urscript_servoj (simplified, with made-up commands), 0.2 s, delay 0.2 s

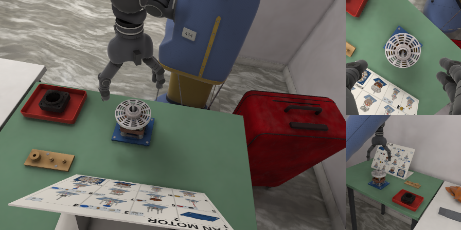R joints 148 30 -122 117 -67 43 37, 615 -121 237, 0 1 -100, -71 70 1, 138, tips 0 -81 176, 15 79 178, -15 79 178. Torso joints 443. Base. Camera 1002 61 688, -60 -7 -80, -29 95 13
servoj([2.5749, 0.5155, -2.1271, 2.0477, -1.1732, 0.7512, 0.6512])
rq_move(24)
set_thumb([0.000, -0.081, 0.176])
set_index([0.015, 0.079, 0.178])
set_middle([-0.015, 0.079, 0.178])
set_torso([0.443])
set_base([0.000, 0.000, 0.0000])

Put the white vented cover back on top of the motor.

halt
